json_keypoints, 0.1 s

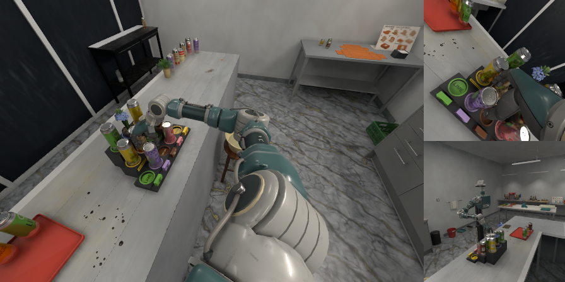R 576 -347 174, 0 -2 -100, 88 48 -1, 65, tips 14 7 124, 23 87 126, 6 87 125, -10 40 66, -21 40 58. Base. Head -60 47. Camera 93 -75 713, 34 -59 -74, -87 -50 0
{"arm": {"points": [576.2, -345.0, 294.3, 538.2, -367.1, 174.8, 613.2, -326.5, 173.8], "thumb": [14.5, 6.8, 124.4], "index": [23.3, 87.1, 125.7], "middle": [5.9, 87.2, 125.3], "ring": [-10.0, 40.3, 65.8], "little": [-21.5, 39.5, 58.2]}, "base": [0.0, 0.0, 0.000], "head": [-1.048, 0.824]}

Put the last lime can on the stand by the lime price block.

{"arm": {"points": [576.1, -344.7, 298.6, 537.5, -366.9, 179.2, 612.8, -326.0, 178.0], "thumb": [14.5, 6.6, 124.4], "index": [23.2, 87.3, 125.7], "middle": [5.9, 86.8, 125.3], "ring": [-10.1, 40.3, 65.8], "little": [-21.3, 39.5, 58.8]}, "base": [0.1, 0.0, 0.000]}
